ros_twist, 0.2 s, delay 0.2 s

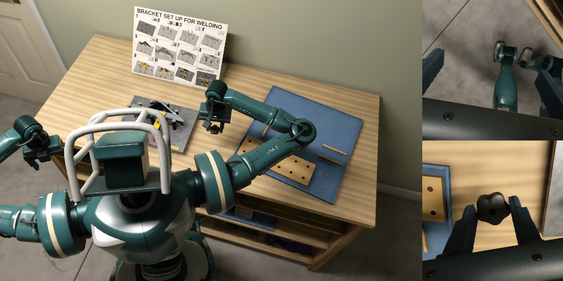R 333 -309 144, 0 1 -100, 42 91 1, 39. L 347 269 156, 0 0 -100, 0 -100 0, 110. Base. Camera -363 -70 1200, 52 -17 -84, -29 -96 1

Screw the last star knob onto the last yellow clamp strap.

right_twist: {linear: {x: 0.130, y: 0.202, z: 0.009}, angular: {x: 0.02, y: 0.00, z: 1.21}}
right_gripper: {position: 0.000}
left_twist: {linear: {x: 0.000, y: 0.000, z: 0.000}, angular: {x: 0.00, y: 0.00, z: 0.00}}
left_gripper: {position: 0.110}
cmd_vel: {linear: {x: 0.000, y: 0.000}, angular: {z: 0.00}}
